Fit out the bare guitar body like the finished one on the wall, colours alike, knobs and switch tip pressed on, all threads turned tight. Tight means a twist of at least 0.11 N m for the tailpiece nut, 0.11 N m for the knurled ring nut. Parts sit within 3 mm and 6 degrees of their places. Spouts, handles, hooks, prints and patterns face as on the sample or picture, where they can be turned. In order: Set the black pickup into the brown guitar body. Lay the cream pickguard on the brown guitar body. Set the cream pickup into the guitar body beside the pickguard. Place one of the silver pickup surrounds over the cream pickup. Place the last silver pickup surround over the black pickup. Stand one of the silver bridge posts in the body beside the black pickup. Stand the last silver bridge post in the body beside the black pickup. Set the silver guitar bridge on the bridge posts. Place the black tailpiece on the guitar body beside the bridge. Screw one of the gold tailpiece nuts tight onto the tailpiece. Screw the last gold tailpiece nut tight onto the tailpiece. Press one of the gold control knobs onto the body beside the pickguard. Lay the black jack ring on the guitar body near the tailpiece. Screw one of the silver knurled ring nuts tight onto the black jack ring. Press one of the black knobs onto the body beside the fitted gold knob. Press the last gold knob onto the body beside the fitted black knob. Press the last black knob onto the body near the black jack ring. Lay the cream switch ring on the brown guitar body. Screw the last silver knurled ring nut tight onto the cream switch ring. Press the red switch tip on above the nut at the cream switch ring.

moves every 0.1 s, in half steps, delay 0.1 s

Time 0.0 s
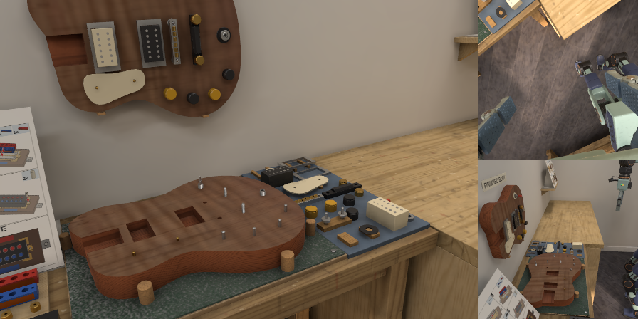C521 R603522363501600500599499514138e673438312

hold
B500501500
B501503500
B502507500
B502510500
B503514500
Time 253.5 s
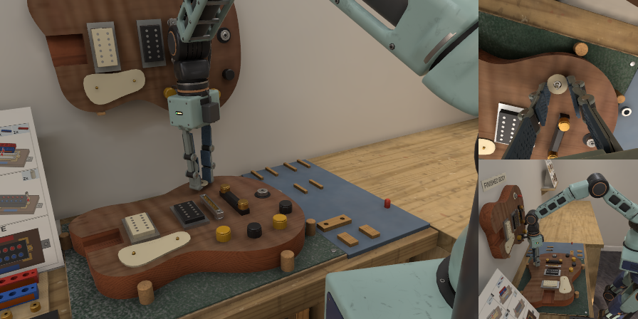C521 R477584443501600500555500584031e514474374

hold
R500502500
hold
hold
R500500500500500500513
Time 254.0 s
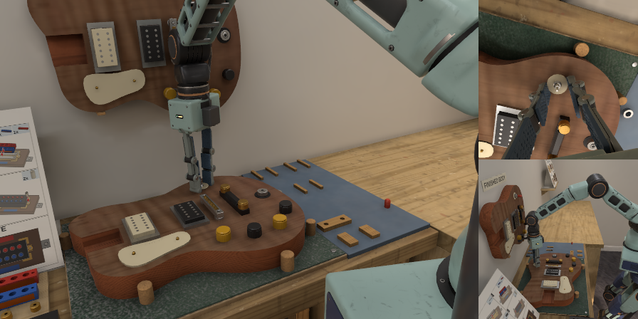C521 R477585443501600500555500584031e514474374

hold
hold
hold
R500494500
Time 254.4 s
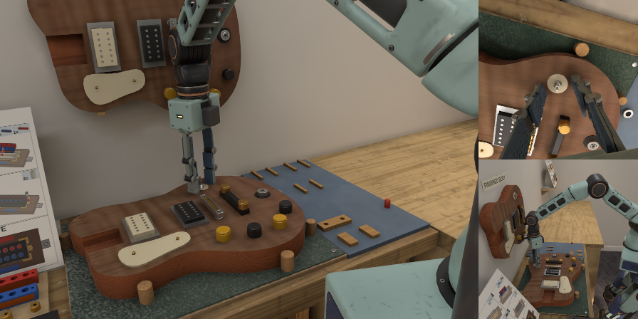C521 R477585443501600500555500584044e514474374

R500480500
R509458503500500500488
R526440506
R554448512500498500500
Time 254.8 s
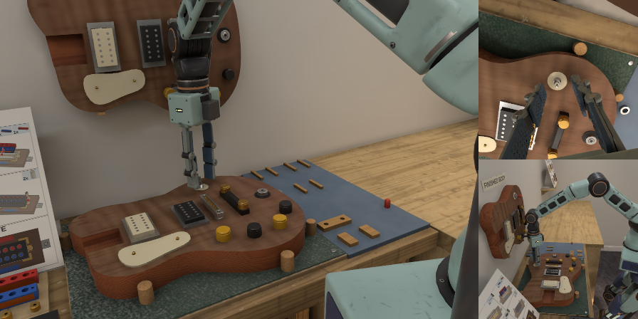C521 R478581443501600500555500584043e515472373

R583474519500496500500e538472499
R602494525500486500500e543478507
R606500527500470500500e551480514
R603510524500456500500e552486520
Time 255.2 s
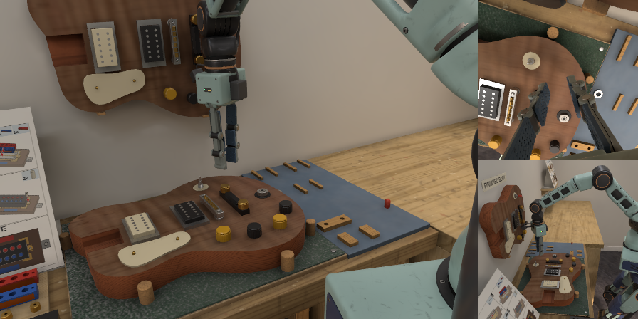C521 R494574447500600500551500586032e524466373

R598526523500446500500
R579550521499444498500
R556572515501446497500
R529572507502458499500
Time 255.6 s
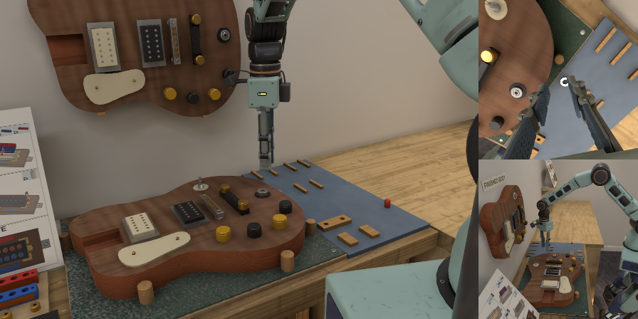C521 R515579452500600500515500599032e535465379

R511554502500474500500
R503530501500488500500
hold
hold
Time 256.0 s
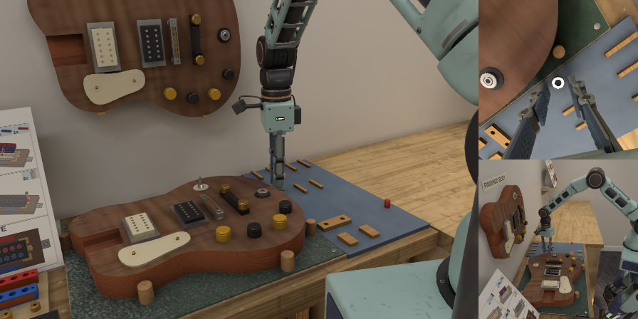C521 R519591453500600499493501600032e537469384

hold
hold
R500512500
R500520500
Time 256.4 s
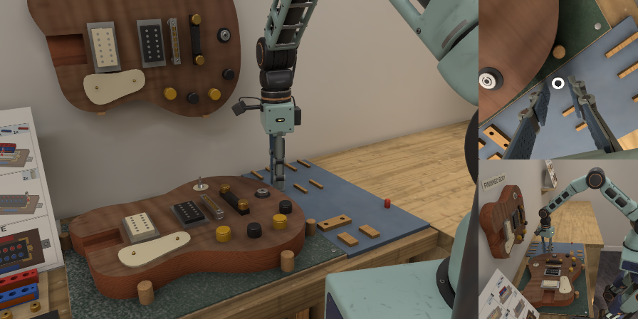C521 R519592453501600500493500600032e537469384

R498522501
R498516501
R500510500
hold
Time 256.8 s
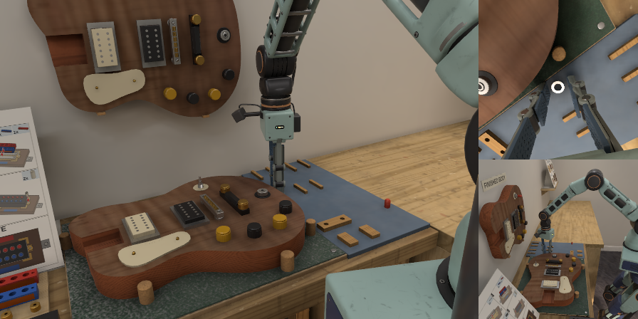C521 R519596453501600500493500600032e536471386

hold
R500504500500500500480
hold
hold
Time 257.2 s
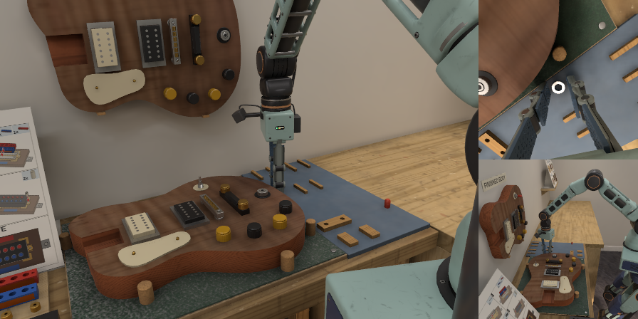C521 R519596452500600499493501600027e536472386

hold
hold
hold
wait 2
R500488500
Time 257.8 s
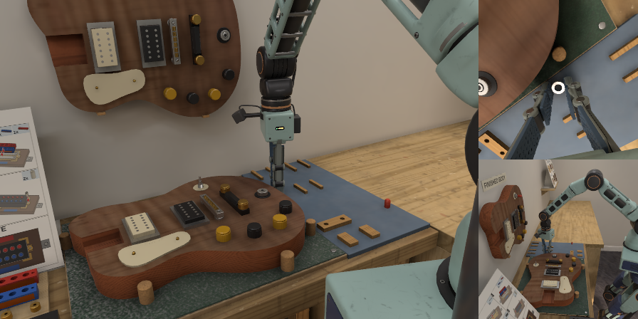C521 R519596453500600500493500600021e536472386

R500470500502498499500
R499442498500484500500
R493420497500468500500
R481412496499452498500
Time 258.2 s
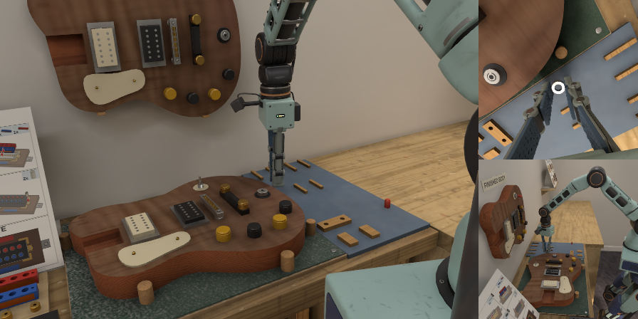C521 R518587452500600500484500599021e538468383

R466416492499438498500e505474475
R441442487499432498500e492486481
R420470482498432501500e483500492
R407490481500436500500
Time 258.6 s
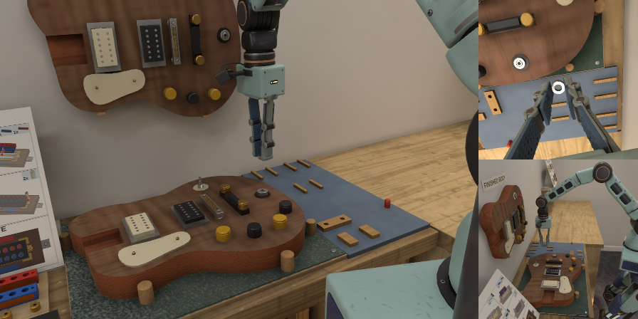C521 R509572450501600500442501581021e539462378

R401498478500442500500
R401502478500450500500
R401504478499454503500
R420510482498456501500
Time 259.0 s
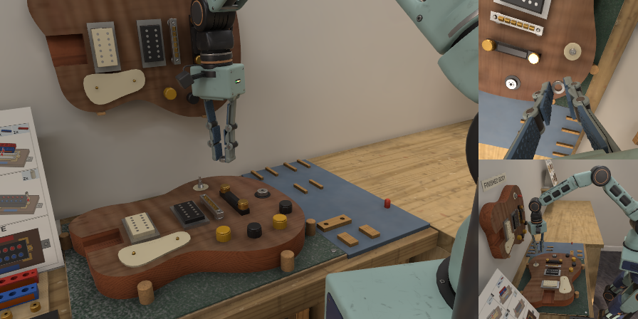C521 R487571446501600500413501550021e532466378

R438514487500456500500
R467516494501470502500
R489516498501484502500
R502516499
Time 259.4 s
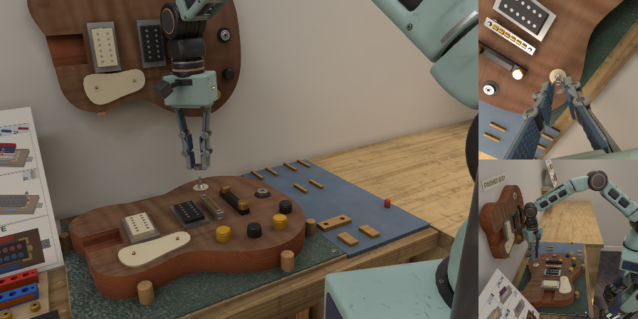C521 R476574443501600500403501524021e527471380

R500514500
R500508500
hold
R501500502
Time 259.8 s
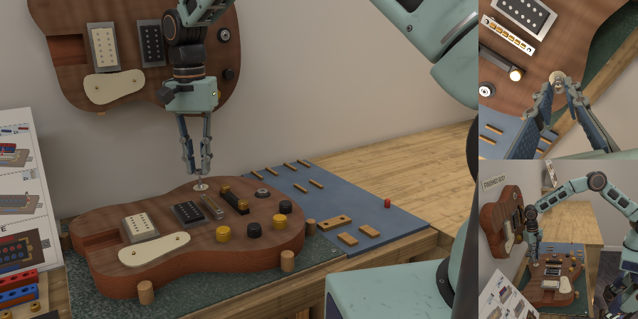C521 R476577443501600500403501523021e527471381

hold
R500502500
R500514500
R500524500
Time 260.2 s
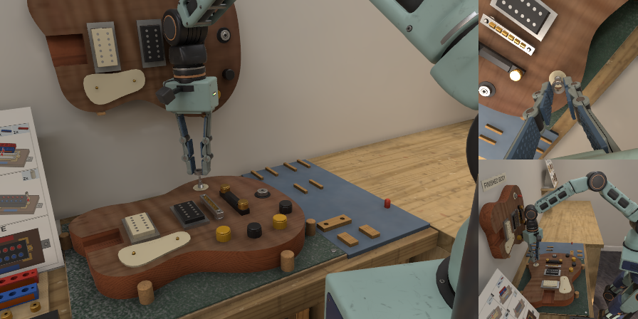C521 R476577443501600500403501524021e527471381

R500524500
R500516500
R500512500
R500510500
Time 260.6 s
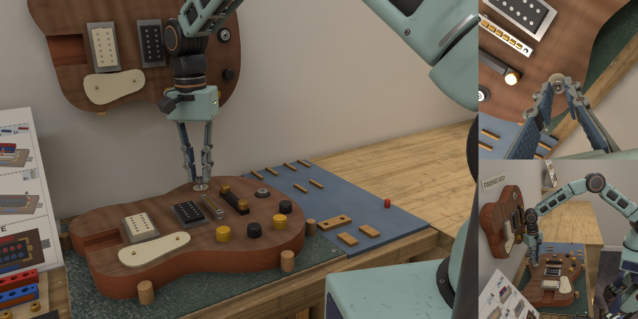C521 R476582443501600500403501524021e526473382

R500508500
R500508500
R500510500
R500510500
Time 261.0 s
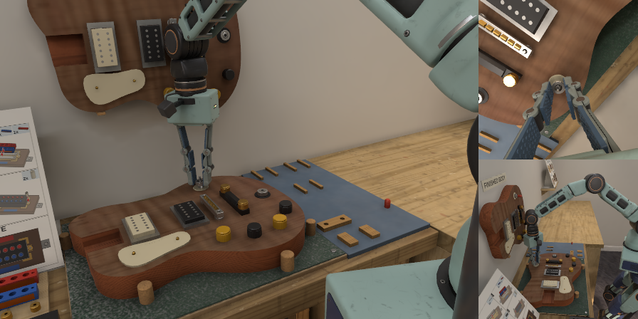C521 R476583443501600500403501524021e526474383

hold
hold
R500504500498542501500
R500504500498586501500
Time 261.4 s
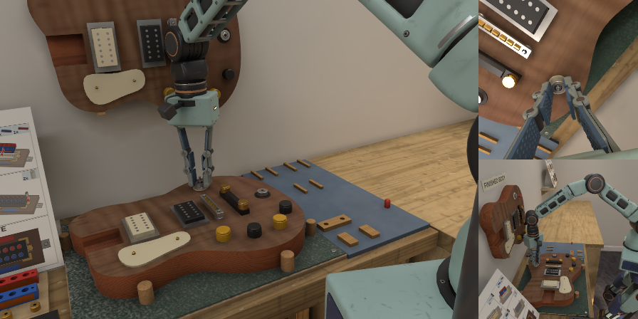C521 R476584443501600500404501527021e526474383

R500504500500604500500
R500504500502606499500e469500480
R500504500501606497500
R500504500499604498500
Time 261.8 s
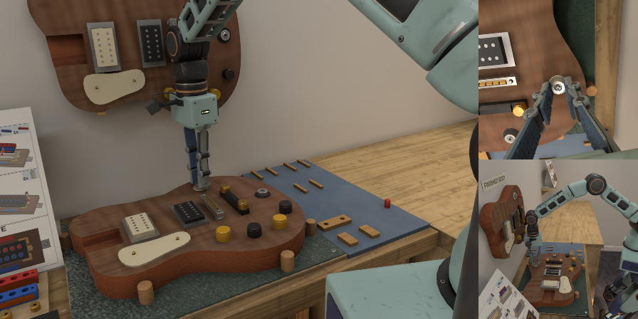C521 R476584443501600500449500586021e521474380

R500504500500606500500
R500504500500604500500
R500504500500608500500
R500504500499606498500e469508480
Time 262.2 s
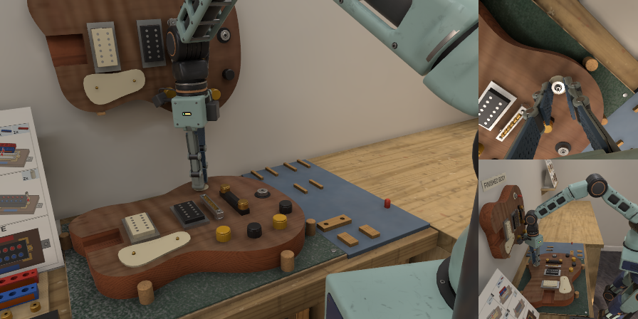C521 R476584443500600500526500597021e517474376

R500504500499604498500
R500504500502606499500
R500504500502606499500
R500504500500606500500
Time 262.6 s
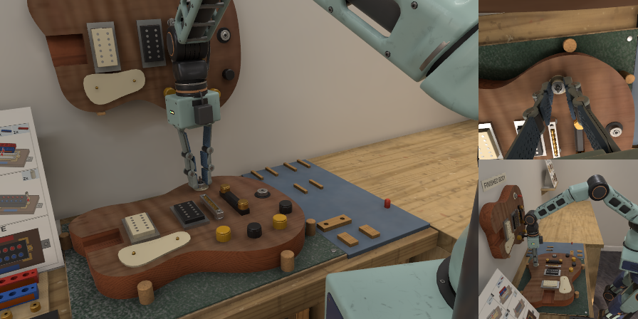C521 R476584443500600500587500550021e511475373

R500504500500606500500
R500504500499604498500
R500504500499606498500
R500504500502606499500e470516481
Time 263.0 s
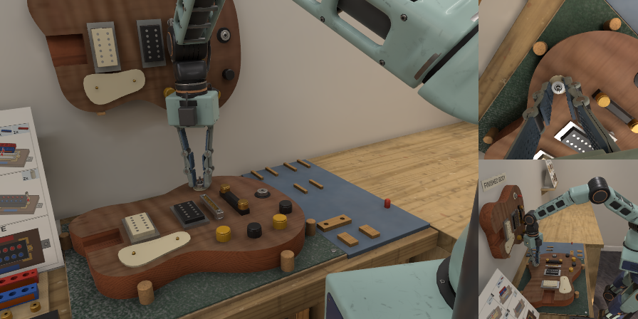C521 R476584443501600499597499474021e507477370

R500504500502604499500
R500504500502606499500
R500504500500606500500
R500504500500598500500
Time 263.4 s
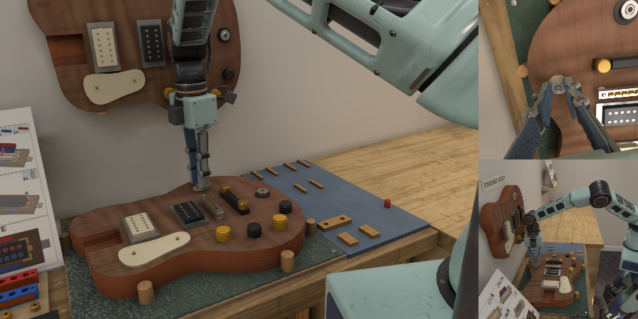C521 R476584443501600500550500413021e502480366

R500502500500560500500
R500502500500524500500
hold
hold
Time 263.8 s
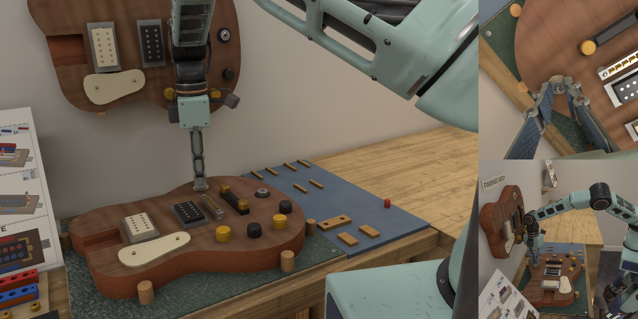C521 R476584443500600500515500401021e499482365

R500502500499500498510
R500502500499500498506
hold
R500500500
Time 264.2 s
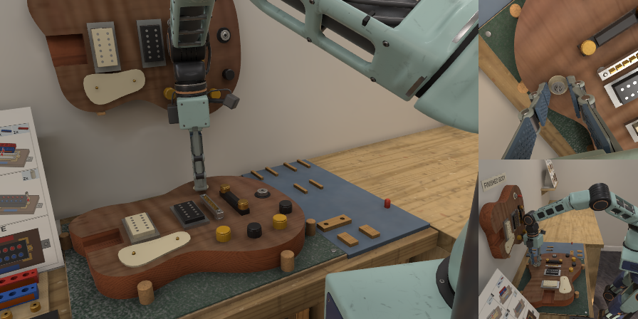C521 R476584443501600499515499401030e499483365

R500500500500478500500
R500500500500438500500e507492503
R500498500501408502500
R500500500500400500500
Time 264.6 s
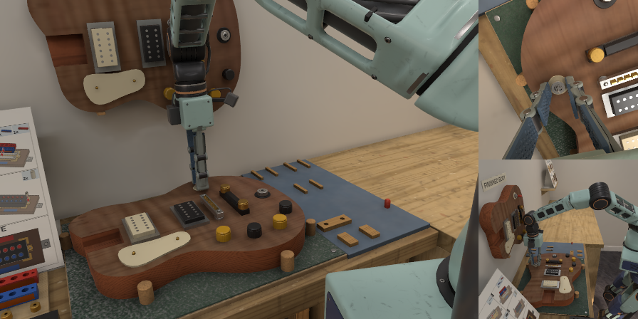C521 R476584443501600500545499411027e500482365

R500500500500402500500
R498500501500400500500
R500500500500400500500
R500500500498400501500e519494514
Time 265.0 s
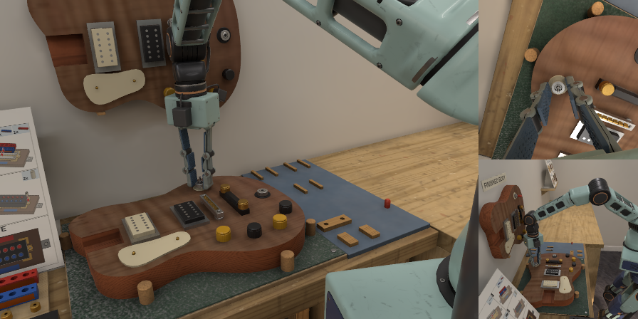C521 R476584443501600500594499466027e504478368

R501498502498400501500
R500500500500398500500
R500500500500400500500
R500500500500402500500
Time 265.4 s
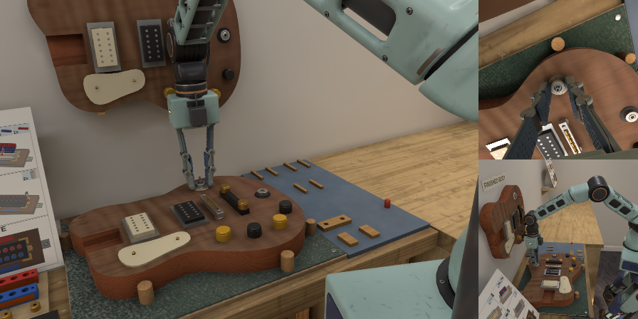C521 R476584443501600500591499541027e509476371

R500500500500400500500
R500500500500400500500
R500500500500400500500
R500500500500400500500e516498513
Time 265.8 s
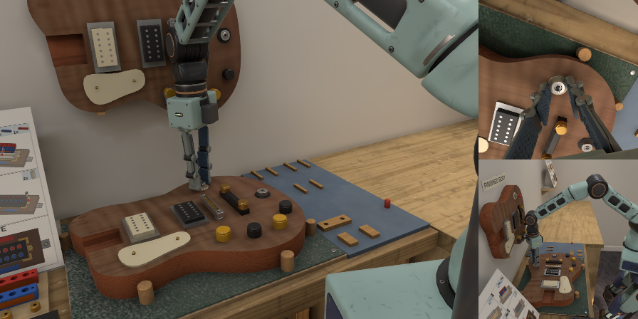C521 R476584443501600500538499593027e514475375

R500500500500402500500
R500500500500398500500
R501500502500398500500
R500500500499400498500
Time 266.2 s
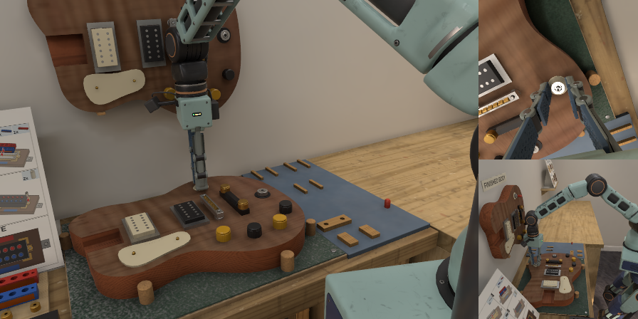C521 R476584443501600500463500593027e519474378

R499500498499402498500
R500500500498402501500
R500500500498422501500
R500500500500462500500
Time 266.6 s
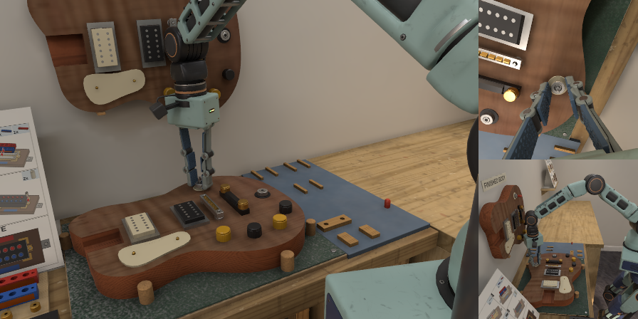C521 R476584443501600500411501545027e524474382

hold
R500500500
R501500502500502500485e495498496
Re495498496
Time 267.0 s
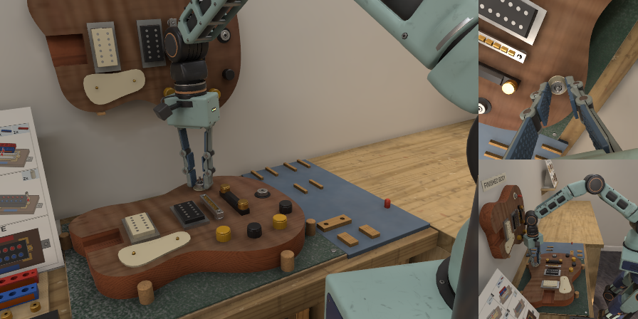C521 R476584443501600500407501536027e525475383

hold
hold
hold
hold
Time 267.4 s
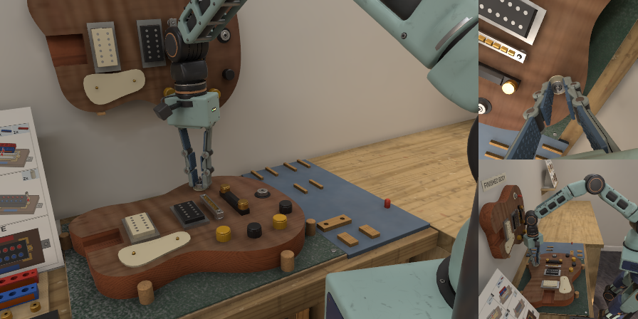C521 R476584443501600500407501537019e524474382

R500500500500522500500
R500502500500562500500
R500502500500592500500
R500502500500600500500
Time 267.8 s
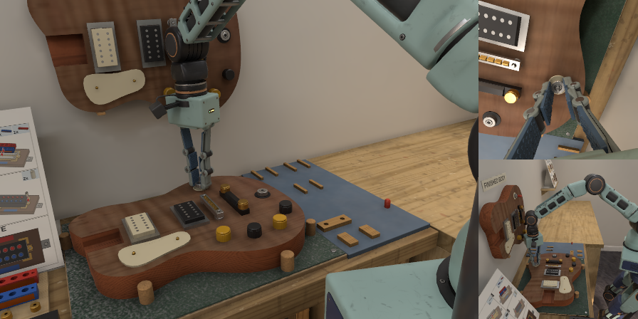C521 R476584443501600500423501564019e523474381

R500502500500598500500
R500502500500600500500
R500502500502600499500e471502479
R498502501502600499500
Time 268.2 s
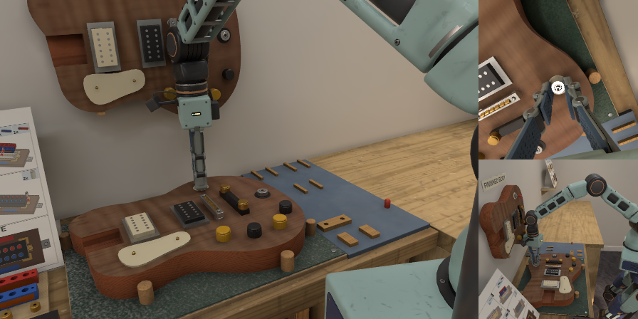C521 R476584443501600499488501599019e519474378

R498502501502600499500
R498502501500600500500
R498502501500602500500
R498502501500600500500
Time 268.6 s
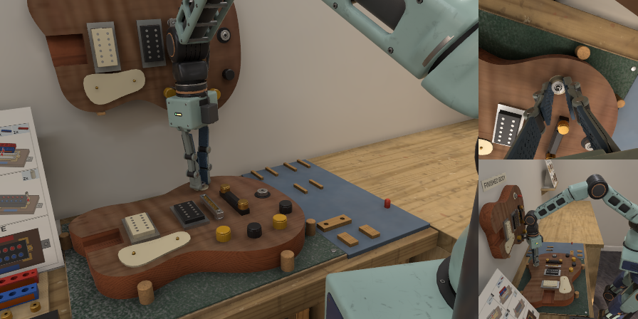C521 R476584443501600500559500581019e514475375

R498502501502602499500
R498502501502602499500e472510480
R500502500500598500500
R501502502500600500500
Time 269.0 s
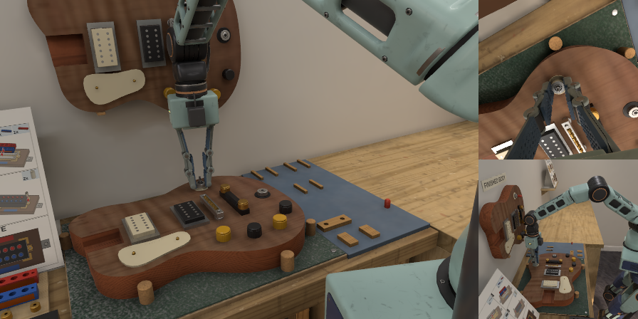C521 R476584443501600500599499517019e509477371

R501502502500600500500
R501502502502600499500
R501502502502600499500
R501502502502600499500e473516482
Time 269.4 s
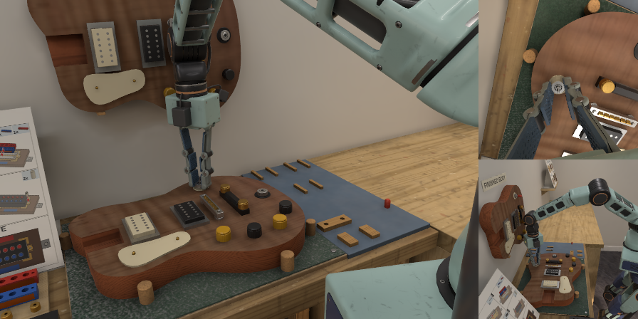C521 R476584443501600500583499445019e504479368

R501502502500602500500
R501502502500600500500
R501500502501578497500
R500500500501538497500
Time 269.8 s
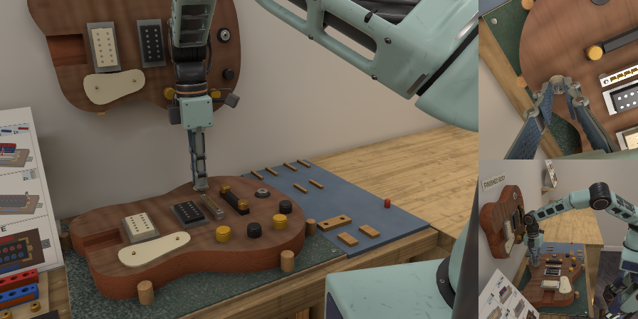C521 R476584443500600500524499403019e500482365

hold
hold
R501500502500500500510
R501500502500500500508
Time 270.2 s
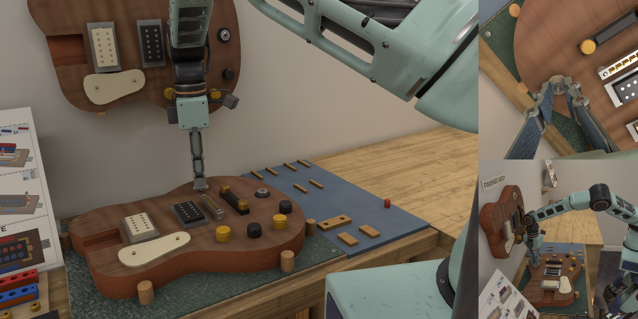C521 R476584443501600500515499401019e499483365

hold
hold
R499502498500492500500
R499500498500456500500
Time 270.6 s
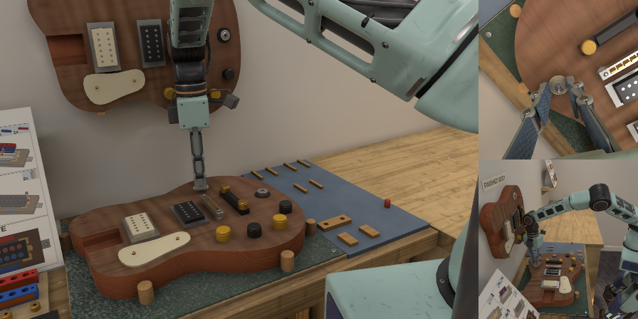C521 R476584443501600500515499401028e499483365

R500500500500420500500
R500500500498404501500e519486511
R500500500498398501500
R500500500500400500500
